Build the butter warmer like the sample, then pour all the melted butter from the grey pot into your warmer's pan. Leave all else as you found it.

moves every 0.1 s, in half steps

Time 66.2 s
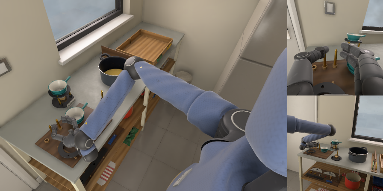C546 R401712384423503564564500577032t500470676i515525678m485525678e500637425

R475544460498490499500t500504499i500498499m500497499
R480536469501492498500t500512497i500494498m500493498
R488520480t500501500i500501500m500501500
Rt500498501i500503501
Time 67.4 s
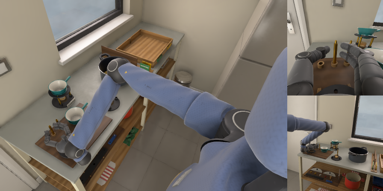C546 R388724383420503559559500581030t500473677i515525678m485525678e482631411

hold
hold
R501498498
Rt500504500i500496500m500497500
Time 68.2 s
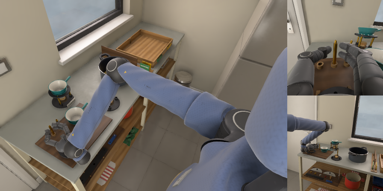C546 R388724383420503559560500580020t500479677i515521678m485521678e482630411

Rt500505500i500496500m500496500
Rt500505500i500496500m500496500
Rt500505500i500496500m500496500
Rt500505500i500496500m500496500
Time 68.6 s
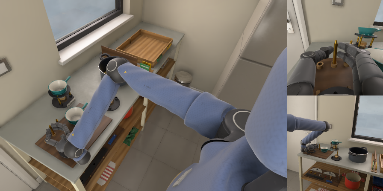C546 R388724383420503559560500580010t500484677i515517678m485517678e482630411

Rt500501500i500499500m500501500
Rt500510495i500493497m500493497
Rt500520489i500485493m500485493
Rt500527485i500479490m500479491
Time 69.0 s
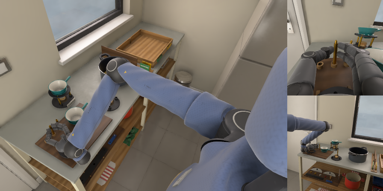C546 R388724383420503559560500580006t500487676i515515678m485515677e482630411

Rt500525487
hold
hold
R501476496
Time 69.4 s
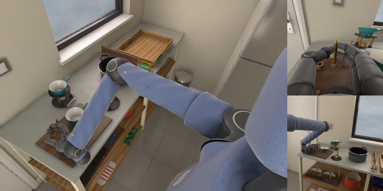C546 R388724383420503559560500580005t500487676i515515677m485515677e482630411

R500454496e507474514
R499436497500504500500e526482527
R501424496500508500500
R505410498500510500500
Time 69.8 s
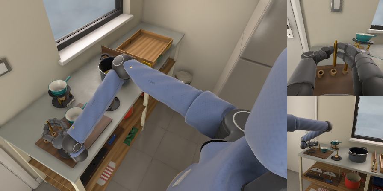C546 R388711383422504562562500578005t500487676i515515677m485515677e490630418

R511402504501512503500
R531418525501514503500
R553438545501514503500
R569466555502512501500
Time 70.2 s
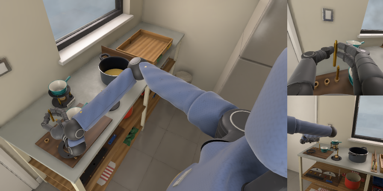C546 R393695388428505569569500572005t500487676i515515677m485515677e508640430

R575488562504512501500e573504539
R576498564503512503500e570498536
R576498564501514503500e572500535
R576500564502514501500e576502532
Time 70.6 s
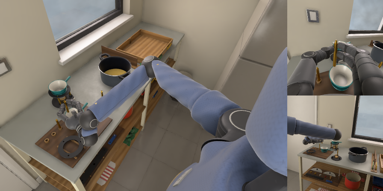C546 R411693405436504577577501564005t500487676i515515677m485515677e526642439

R577498567502514501500
R577496567502514501500
R577496567500512500500
R575498566500512500500
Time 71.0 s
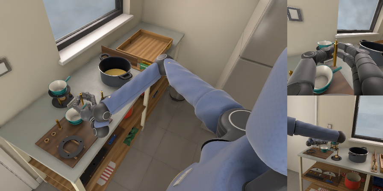C546 R427693421443504582582501557005t500487676i515515677m485515677e544642446

R575502566502514501500e572486520
R576508564502514501500e569488516
R574512564500514500500e567490516
R572522563500514500500e563492510
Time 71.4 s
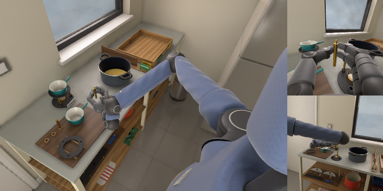C546 R444695437452503587587501548005t500487676i515515677m485515677e559640450

R572530563500514500500e555494509
R571536560500514500500e549496506
R567542559500514500500e541502505
R567546559500514500500e538500502
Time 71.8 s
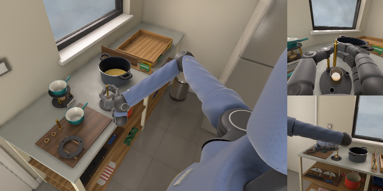C546 R460704452461503592592501539005t500487676i515515677m485515677e571639452

R562546555500514500500
R547542538500510500500
R526536521500506500500
R510520506
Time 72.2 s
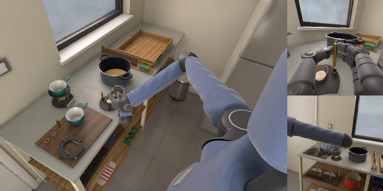C546 R470714462467503594594501533005t500487676i515515677m485515677e575640452

hold
hold
hold
hold
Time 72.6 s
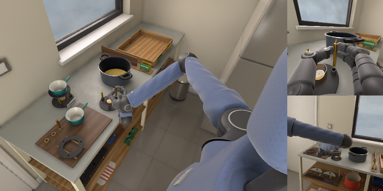C546 R470715462468503595595501532005t500487676i515515677m485515677e575641452

hold
R498510493
R500520489498500499500
R501516492
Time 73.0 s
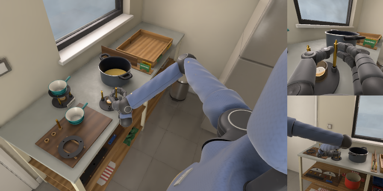C546 R470718461468504595595501532005t500487676i515515677m485515677e574642451

R501506496
R501502498
R500502500
R497500501
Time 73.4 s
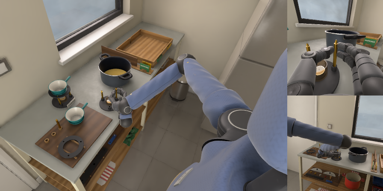C546 R470719461468504595595501532005t500487676i515515677m485515677e573643451

R497502501
R499504502
R500504500
R501506498
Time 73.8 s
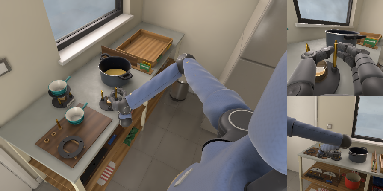C546 R470719462468504595595501532005t500487676i515515677m485515677e573643451

R501506496
hold
R501506496
hold
hold
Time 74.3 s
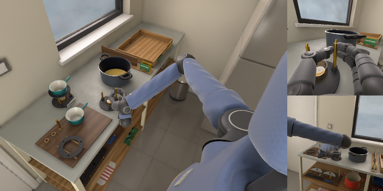C546 R470719462468504595595501532005t500487676i515515677m485515677e572643451

R501502496
R501500496
R501498496
R500496494
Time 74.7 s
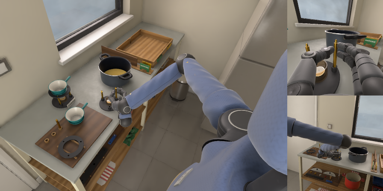C546 R470719462468504595595501532005t500487676i515515677m485515677e573643451

hold
R500498496
hold
R501498498
hold
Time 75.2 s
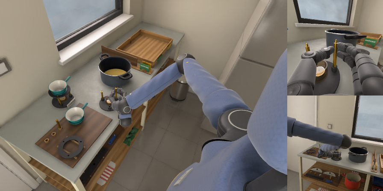C546 R470719462468504595595501532005t500487676i515515677m485515677e573643451

R503500497t500523488i500480491m500480491
R502500494
R500500494
hold
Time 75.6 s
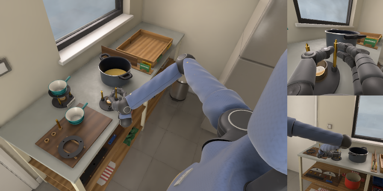C546 R470719462468504595595501532005t500487676i515514677m485515677e573643451

R499500497
hold
R501502498
R501502496
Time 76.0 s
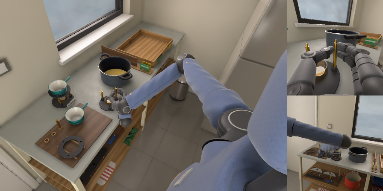C546 R470720462468504595595501532005t500487676i515514677m485515677e572643451

hold
hold
R501504496
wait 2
R502500494
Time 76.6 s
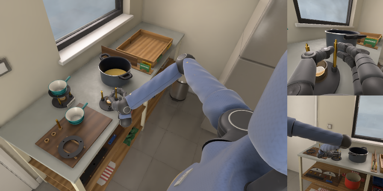C546 R470720462468504595595501532005t500487676i515514677m485515677e572643451

R502496494
R502492494
R500490494
hold
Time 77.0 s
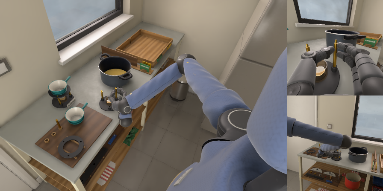C546 R470719462468504595595501532005t500487676i515514677m485515677e573643451

hold
hold
hold
R500496500
R497498501
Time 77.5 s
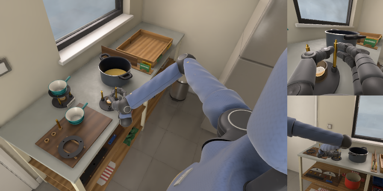C546 R470719462468504595595501532005t500487676i515514677m485515677e573643451

hold
R499500497
R501500498
hold
